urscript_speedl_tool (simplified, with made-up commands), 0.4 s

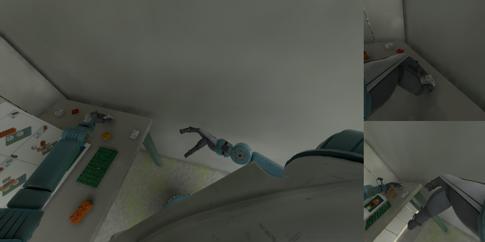R 12 481 230, -93 34 -17, -16 5 99, 96, tips 15 -12 123, 21 106 124, 4 106 125. L -418 538 408, 38 68 62, 85 0 -52, 14, tips 15 -25 124, 16 -66 125, 7 -43 71. Base. Camera 558, 0 81 58, 100 0 0

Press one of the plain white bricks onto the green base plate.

right: speedl(in_tool([0.000, 0.000, 0.000, 0.00, 0.00, 0.00]), a=5)
right: rq_move(0)
right: set_thumb([0.000, 0.000, 0.000])
right: set_index([0.000, 0.000, 0.000])
right: set_middle([0.000, 0.000, 0.000])
left: speedl(in_tool([0.006, 0.002, -0.004, 0.00, 0.00, 0.00]), a=5)
left: rq_move(255)
left: set_thumb([0.000, 0.000, 0.000])
left: set_index([0.000, 0.000, 0.000])
left: set_middle([0.000, 0.000, -0.007])
set_base([0.000, 0.000, 0.000])
